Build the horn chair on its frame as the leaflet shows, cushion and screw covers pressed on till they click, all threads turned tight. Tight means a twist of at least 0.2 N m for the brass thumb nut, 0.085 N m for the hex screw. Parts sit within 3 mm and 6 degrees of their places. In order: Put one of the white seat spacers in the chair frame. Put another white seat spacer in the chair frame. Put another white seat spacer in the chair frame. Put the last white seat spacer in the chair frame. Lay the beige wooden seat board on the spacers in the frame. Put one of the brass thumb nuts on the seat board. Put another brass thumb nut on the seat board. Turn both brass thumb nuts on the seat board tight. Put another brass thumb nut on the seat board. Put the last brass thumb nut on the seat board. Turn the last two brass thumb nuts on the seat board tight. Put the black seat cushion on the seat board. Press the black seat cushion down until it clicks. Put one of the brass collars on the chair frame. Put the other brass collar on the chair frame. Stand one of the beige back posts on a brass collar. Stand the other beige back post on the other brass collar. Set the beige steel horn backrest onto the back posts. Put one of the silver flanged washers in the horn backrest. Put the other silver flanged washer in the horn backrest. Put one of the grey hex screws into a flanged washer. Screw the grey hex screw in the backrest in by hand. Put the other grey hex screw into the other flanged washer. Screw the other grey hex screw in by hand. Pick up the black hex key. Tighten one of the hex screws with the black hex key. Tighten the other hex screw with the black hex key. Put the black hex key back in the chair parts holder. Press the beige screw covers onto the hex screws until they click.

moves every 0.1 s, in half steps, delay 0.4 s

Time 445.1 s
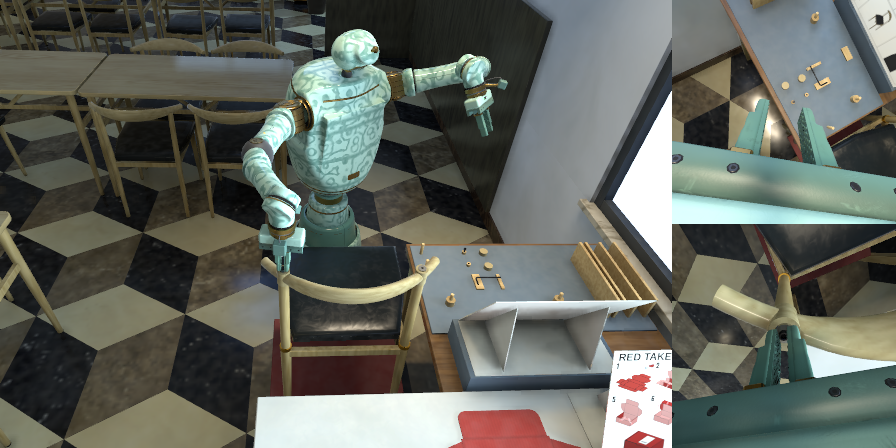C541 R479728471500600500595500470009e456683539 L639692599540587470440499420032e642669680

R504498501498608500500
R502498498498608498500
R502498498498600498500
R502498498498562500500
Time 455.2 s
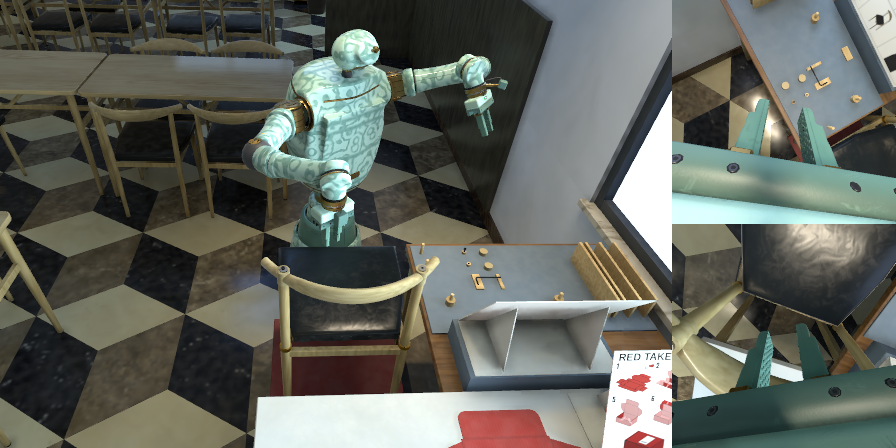C541 R514725496500600500567500574026e458686538 L639692599540587470440499420032e642669680

R573542555500446500500
R558532543500462500500
R536520528500476498500
R514508512500490498500
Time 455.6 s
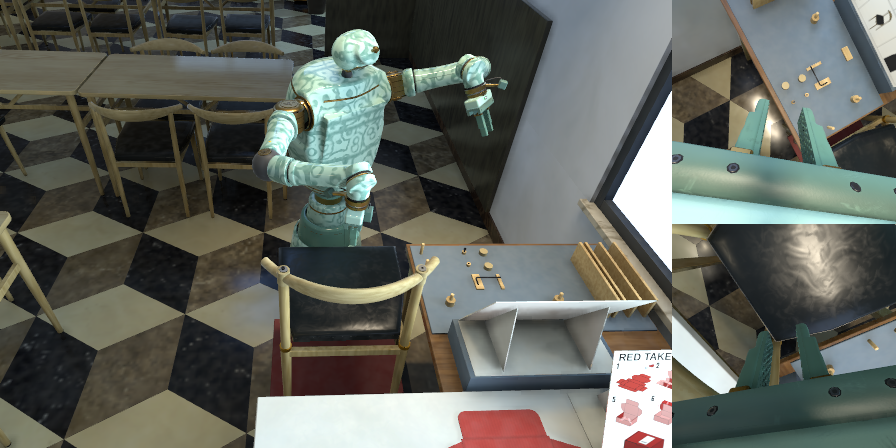C541 R532734509500600500507500600026e467693536 L639692599540587470440499420032e642669680

R501500504
hold
hold
B501502504
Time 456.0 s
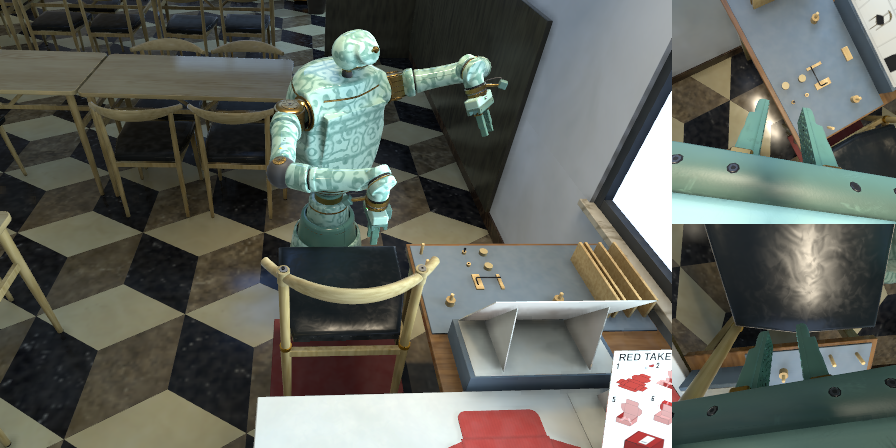C541 R542741517500600500481500598026e473696536 L639692599540587470440499420032e642669680

B505507515
B509515531
B513522545
B517528557
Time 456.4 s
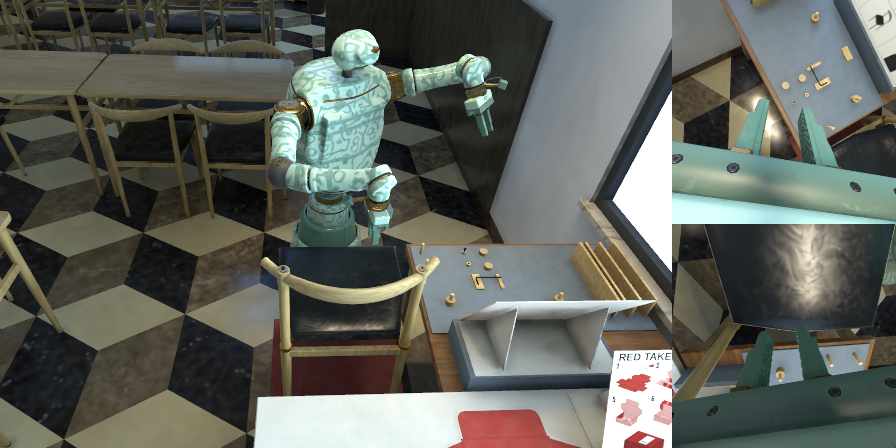C541 R543740517500600500481500598026e474696536 L639692599540587470441499420032e642669680

B519532564
B519534568
B518533566
B517530560
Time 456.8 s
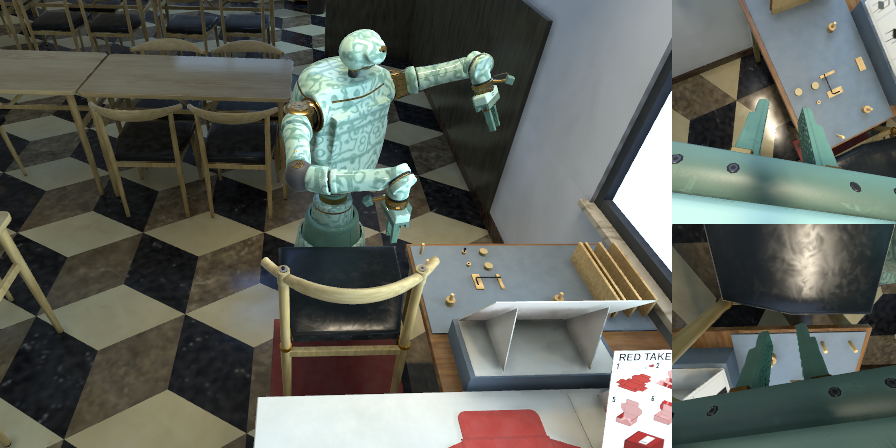C541 R566740522501600501471500596026e501696534 L654692614543587474449500414032e649669698

B515525550
B511519538
B506511522
hold
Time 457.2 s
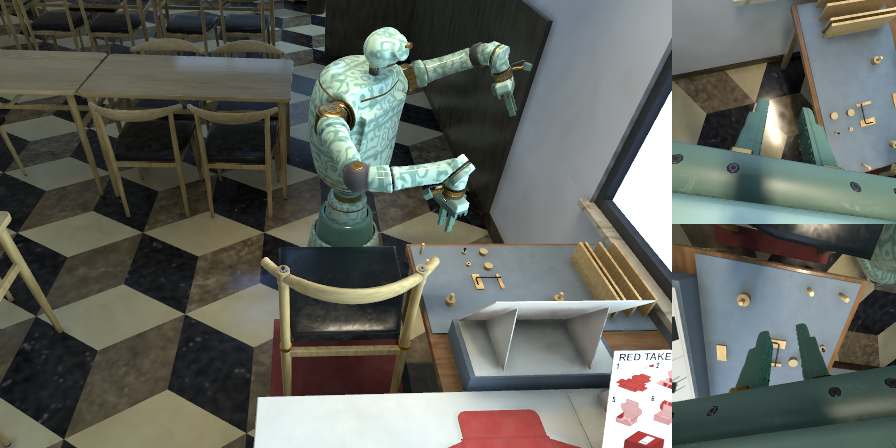C541 R610740539500600500452500588026e542696538 L678692647547587483467499405032e656669728

hold
hold
hold
hold
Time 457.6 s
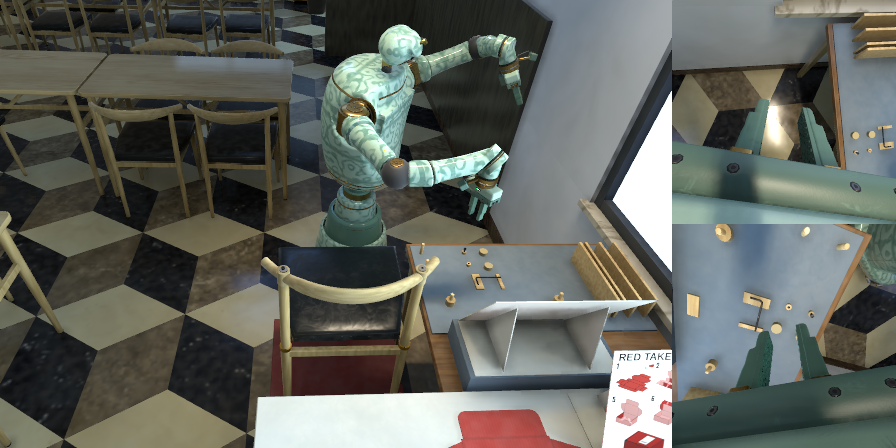C541 R629740551500600500444500583026e558696541 L687692665548587487477499403032e657669739

hold
hold
hold
hold
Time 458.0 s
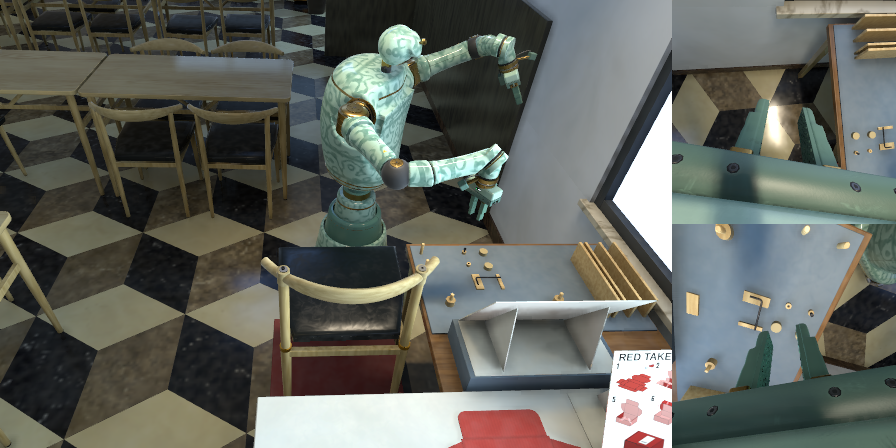C541 R629740551500600500444500583026e558696541 L686692664548587488477499403032e657669739

R506520515500496500500
R512546530500492500500
R516568543500488500500
R521580552500482500500
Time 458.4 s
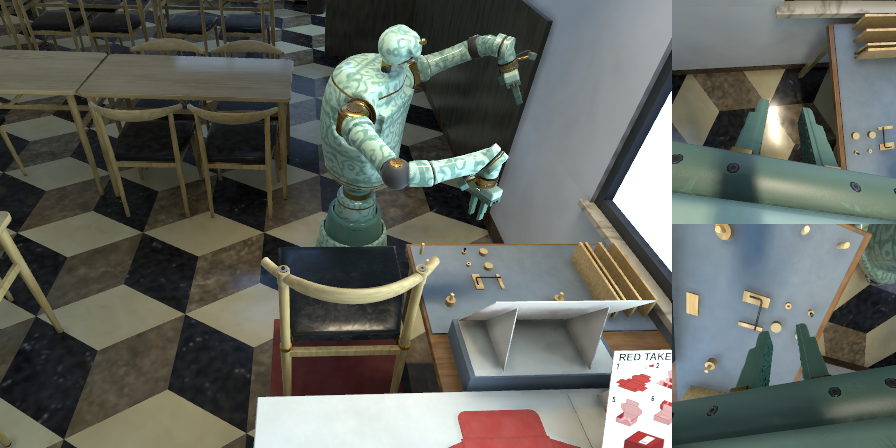C541 R629740550500600501444500583026e557696541 L686692664548587488476499403032e657669739

R520586554498478500500
R520590554498472500500
R519592549500468498500
R518594545500464498500
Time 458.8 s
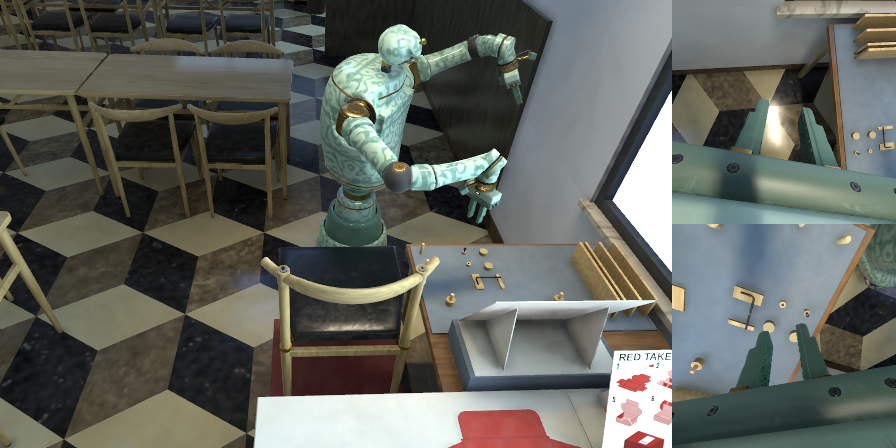C541 R632752557500600501439499579026e562704544 L686692664548587488477499403032e657669739

R514594539498462500500
R513592534498464500500
R507576521500476498500
R502556510500486498500
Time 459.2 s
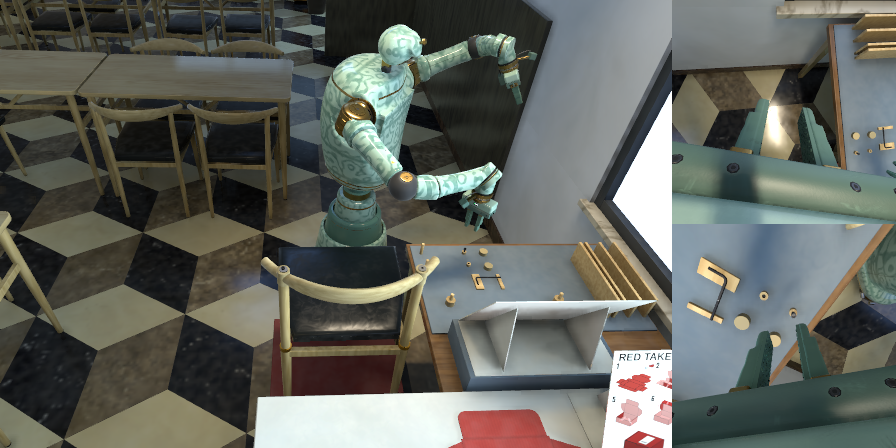C541 R636772568500600501423499564026e567717551 L686692664548587488477499403032e657669739

R499528504
R500508500
hold
hold
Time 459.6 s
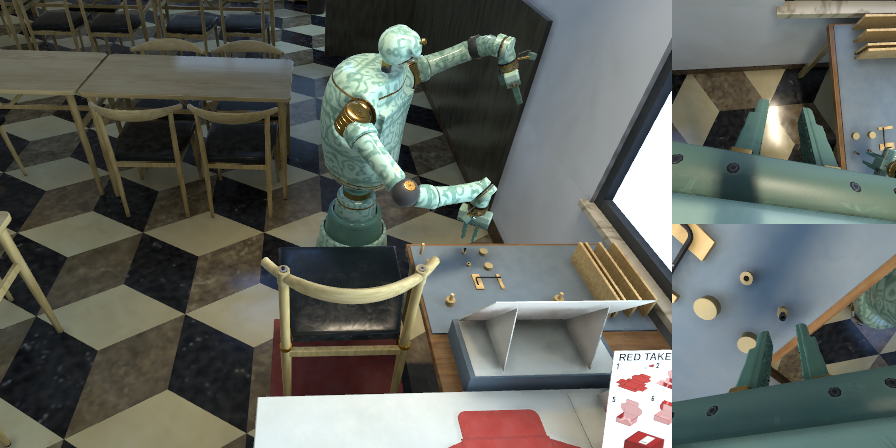C541 R639790574499600500411499545026e569726557 L686692664548587488477499403032e657669739

R498518498
R499534496
R498536498
R500528500
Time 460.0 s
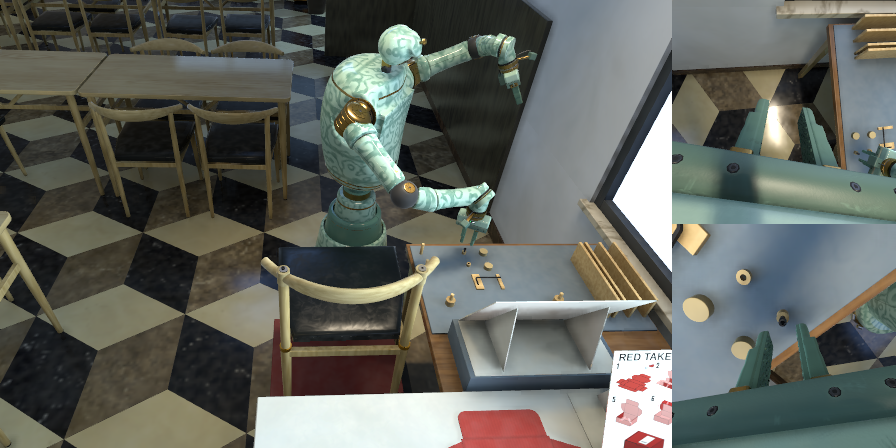C541 R639792575500600500410500544026e569727557 L686692664548587488476499403032e657669739

R498516500
R500504500498500500474
hold
hold
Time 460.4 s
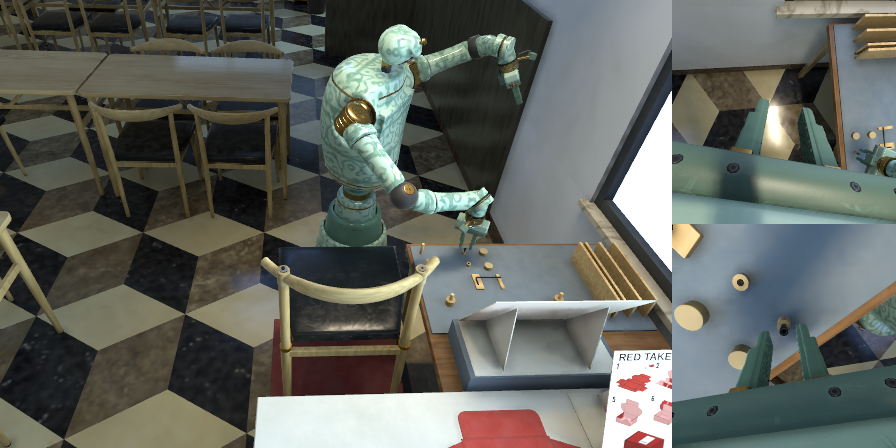C541 R639799574500600500410499544026e569730559 L686692664548587488477499403032e657669739

hold
R498494500
R498474500
R500452500
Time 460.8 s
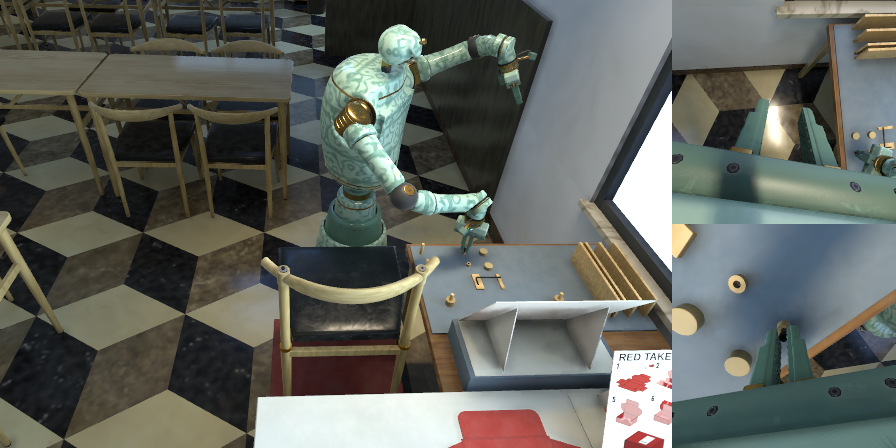C541 R639800574500600500410500544009e570730560 L686692664548587488477499403032e657669739

R500436500
R498424500502502500500
R497404495502506500500
R494390489502510500500
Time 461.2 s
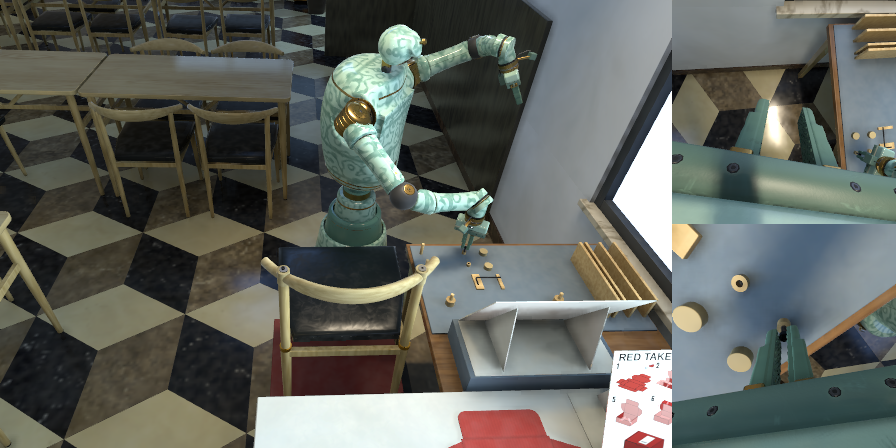C541 R639795574500600499410500544009e569728558 L686692664548587488476499403032e657669739

R489384480500518502500
R484384471500528502500
R478390460502534500500
R471396449502536500500
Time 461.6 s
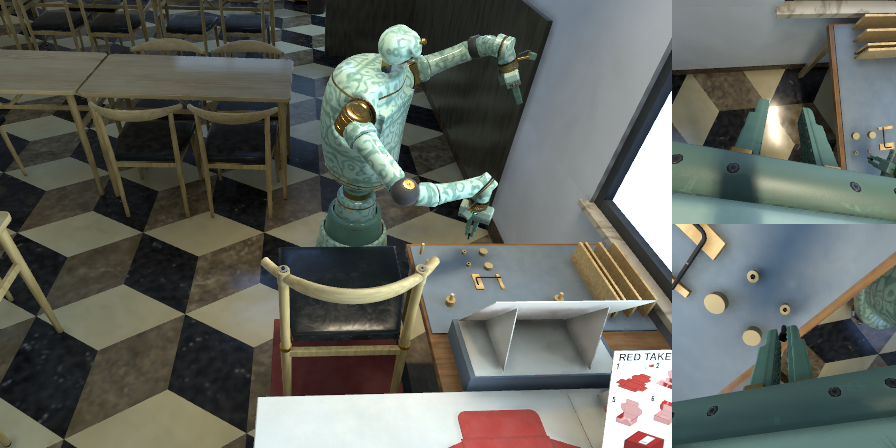C541 R638775573501600500412501548009e568718552 L686692664548587488476499403032e657669739

R463408434502538502500
R457420423502538502500
R452434414500534502500
R451450410500528502500
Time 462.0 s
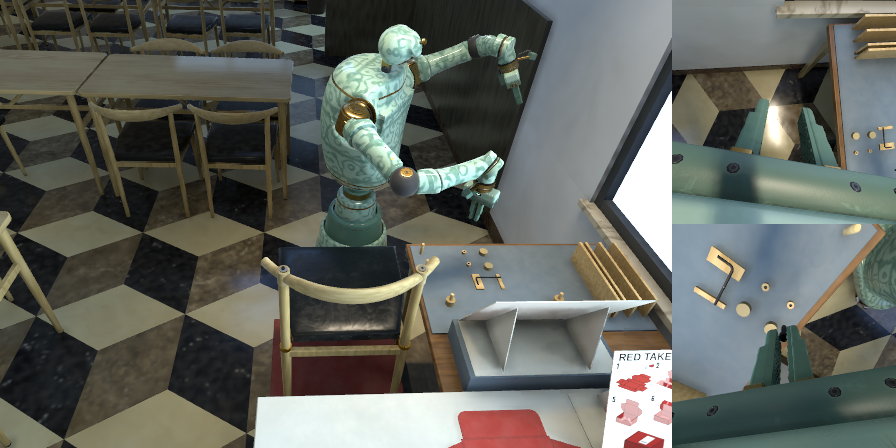C541 R634752564501600500425501567009e563704545 L686692664548587488476499403032e657669739

R457468423500520500500
R468482443500512500500
R484490469500506500500
R496496489
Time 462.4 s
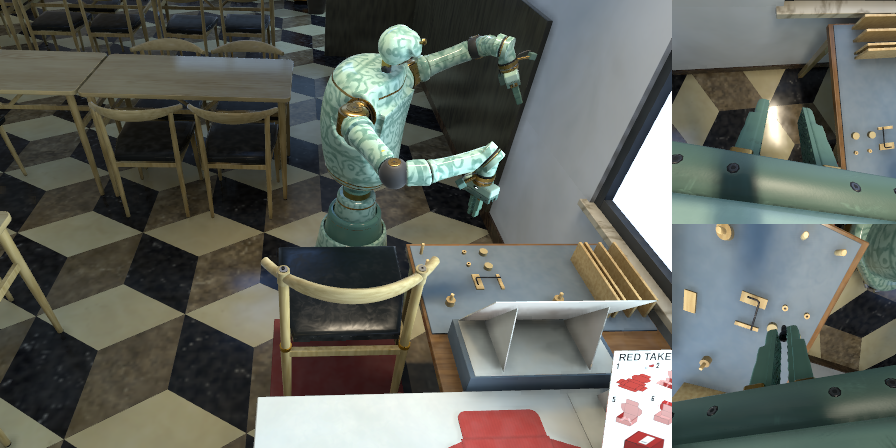C541 R624737547500600500444500583009e553694539 L686692664548587488476499403032e657669739

hold
hold
R498500502
B504501497
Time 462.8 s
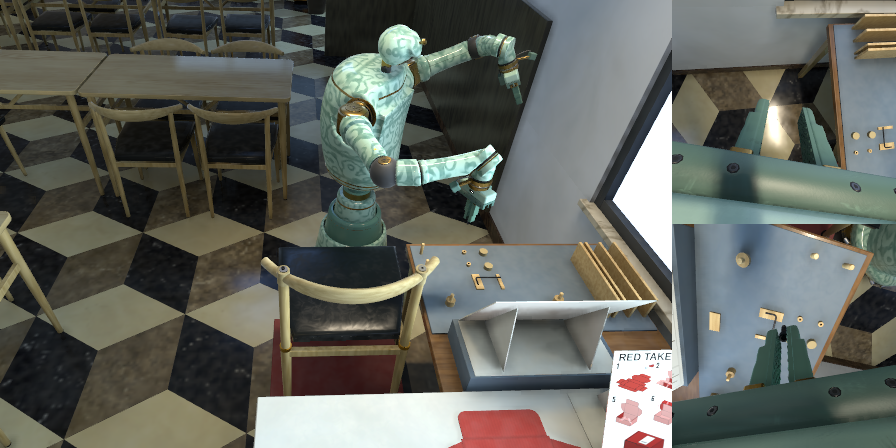C541 R620735539500600500449500586009e548693538 L686692664548587488477499403032e657669739

B509503492
B513504489
B515504488
B513504489
B508502493
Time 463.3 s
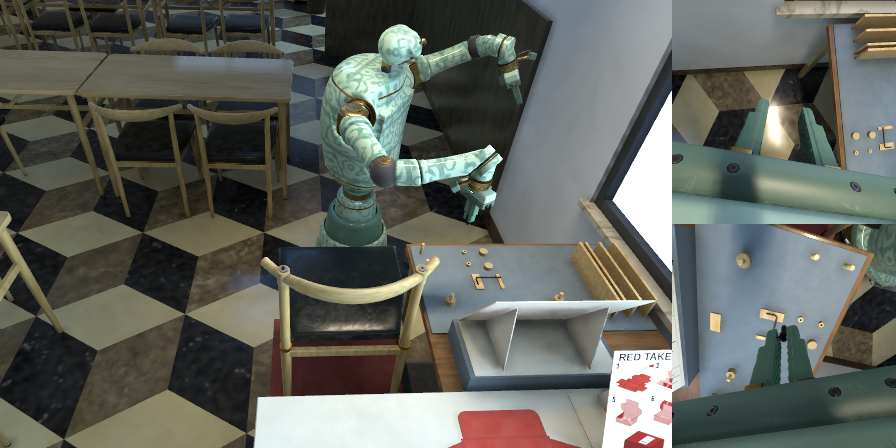C541 R619735538501600500450500586009e548693537 L686692663549586487476499403032e659669737

hold
hold
hold
hold
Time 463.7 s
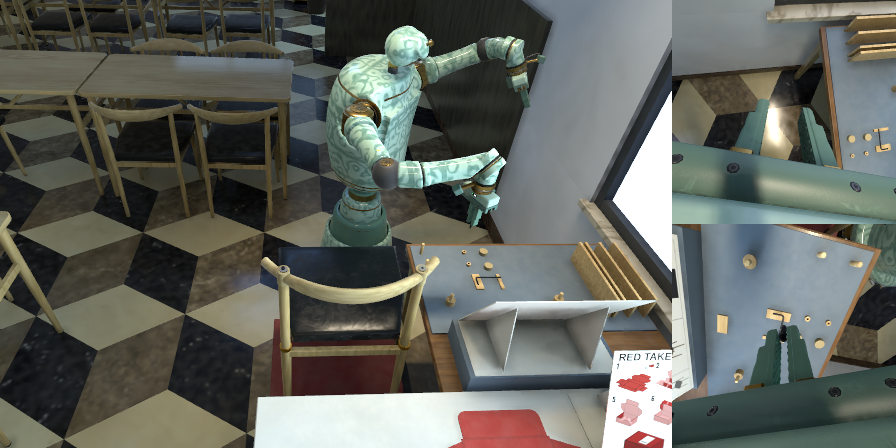C541 R621735534500600500453500588009e550693536 L693692656548587486473499404032e666669732

hold
hold
hold
R481488481500502500500
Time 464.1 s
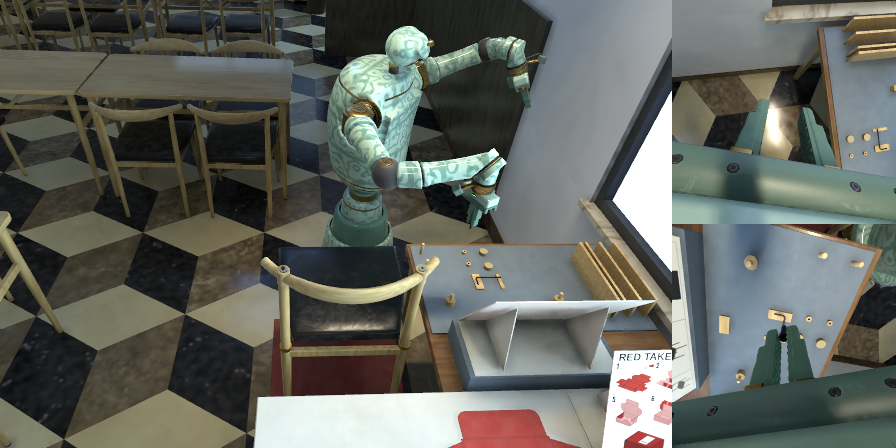C541 R621735534500600500453500588009e550693536 L692692656548587486472499404032e666669732

R462478458
R447468437500504500500
R436462426500506500500
R431460421500508500500
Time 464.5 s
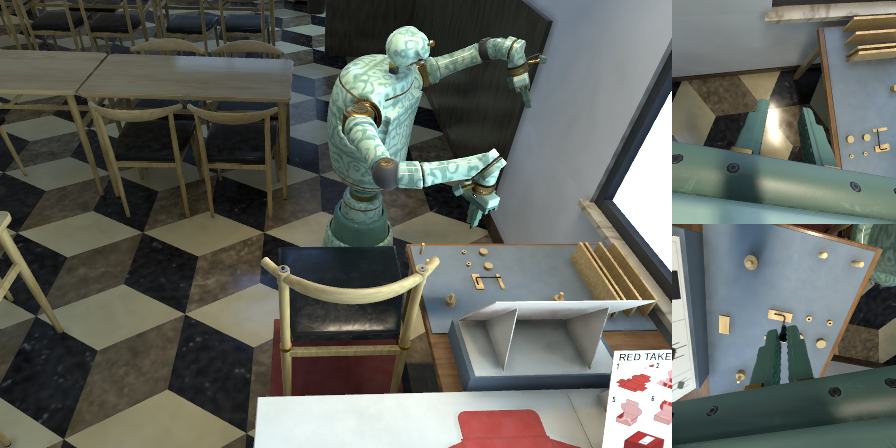C541 R621735533500600500453500588009e548693536 L692692656548587486473499404032e666669732

R429462419500508502500
R429462419498510502500
R429462419498512502500
R429464419500514500500
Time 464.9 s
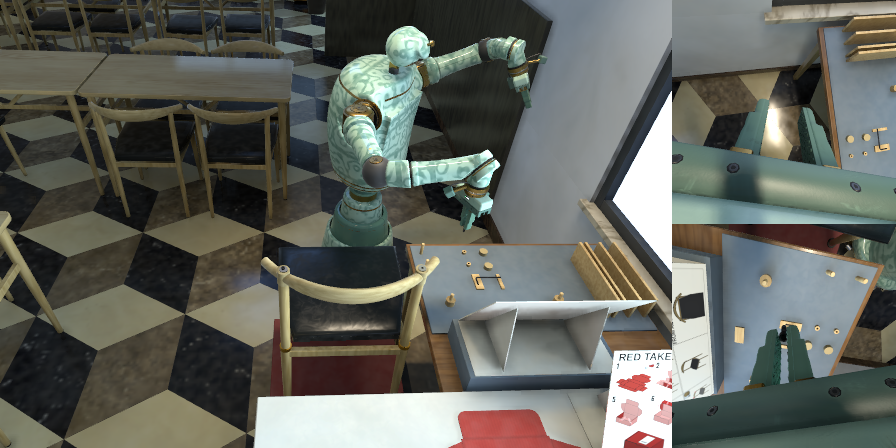C541 R609728519501600501456500590009e538690534 L692692656548587486472499404032e666669732

R429466419500516500500
R429470419498516502500
R431474419498518502500
R437486424498520502500
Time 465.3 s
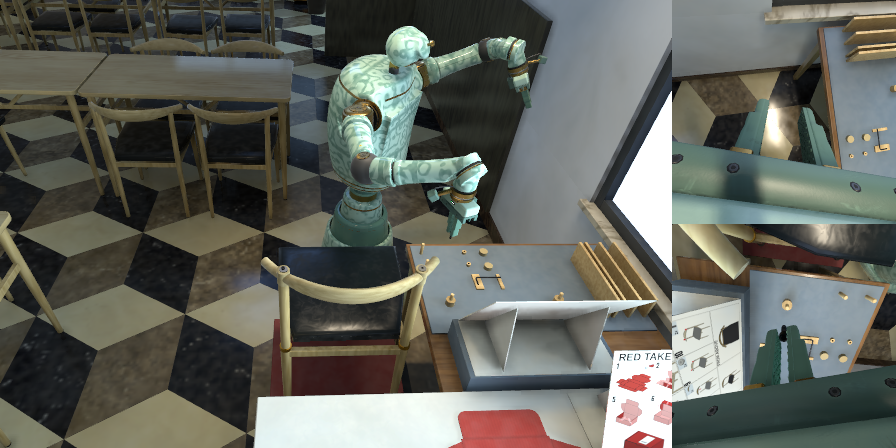C541 R593720501500600501463499593009e532686534 L692692656548587486472499404032e666669732

R445500435498518502500
R465510460496512501500
R486516484
R497518495
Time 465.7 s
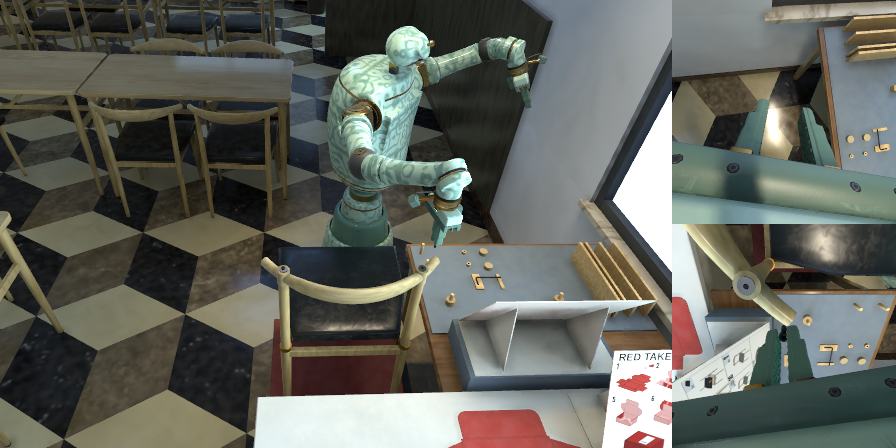C541 R578714484501600501476499597009e533683534 L692692656548587486472499404032e666669732

R498516500
R500510500
hold
hold
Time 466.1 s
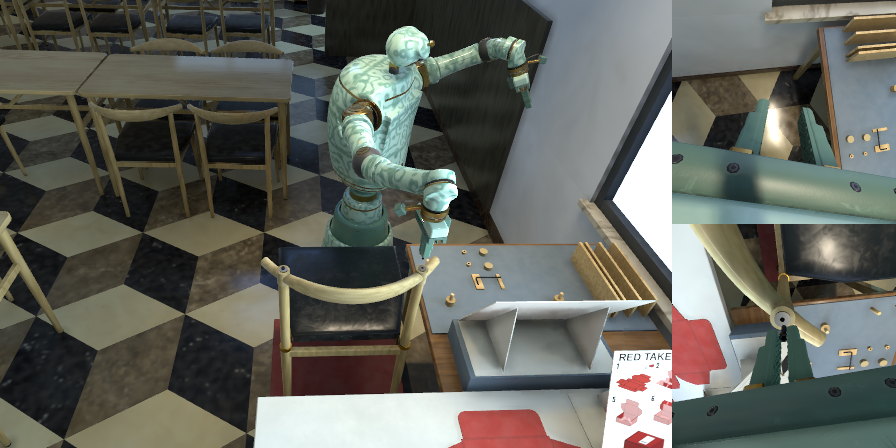C541 R572716476500600500483500599009e534684534 L692692656548587486472499404032e666669732

hold
hold
R504502501
R508508499
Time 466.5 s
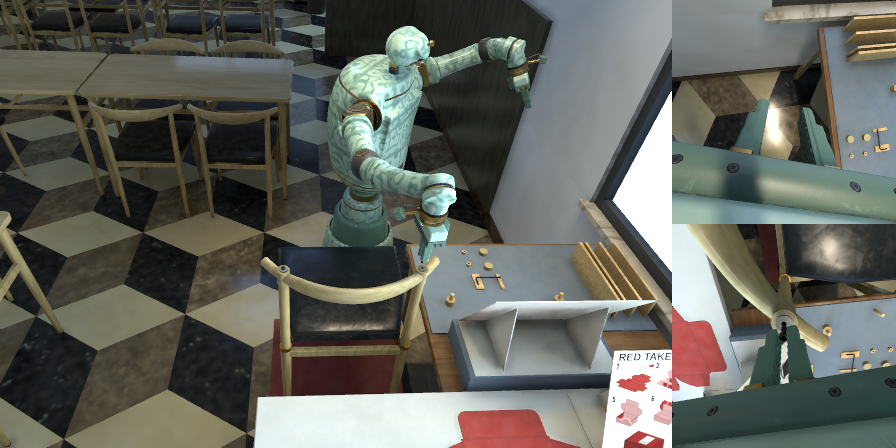C541 R572718476500600500483500599009e533685534 L692692656548587486473499404032e666669732

R506514501
R502514500
R498508500
hold
hold
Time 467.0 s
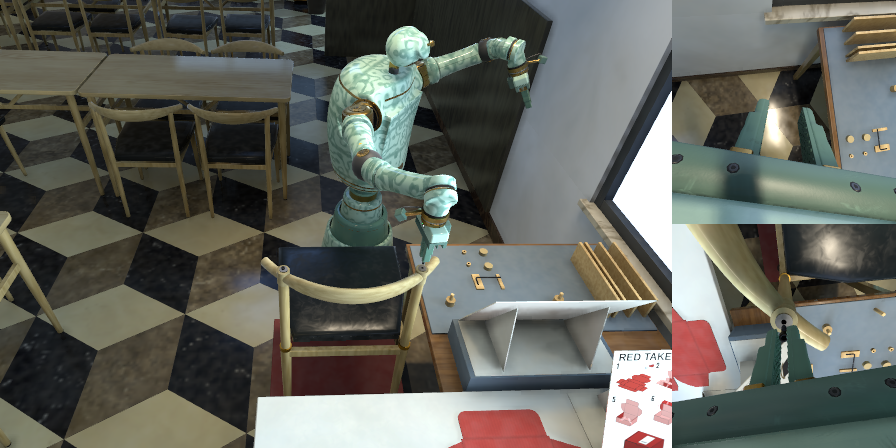C541 R573720476500600500483500598009e534686534 L692692656548587486473499404032e666669732

hold
R498502502
R498506502502500502500
R500508500
R500508500
